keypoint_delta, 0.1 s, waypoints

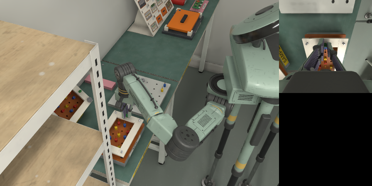R -60 1009 883, 0 100 -1, 92 0 -40, 9. Base. Camera 1094, 0 71 71, 100 0 0

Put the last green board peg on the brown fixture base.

R500508499508499498492500506 B500501500
